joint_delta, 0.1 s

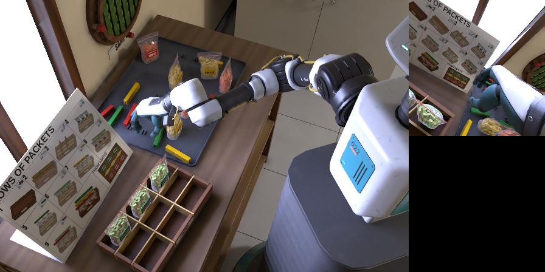R joints -11 48 115 12 -65 66, 435 -448 981, 22 5 -97, 77 -62 14, 32, tips 15 23 124, 24 70 125, 6 70 125, -10 40 67, -22 39 60. Torso joints 441. Base. Camera 513 340 2044, -18 -55 -82, -95 31 0

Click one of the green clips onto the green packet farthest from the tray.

R506569424545553498501t500500500i500501500m500500500r500500500l501500499 B500500500
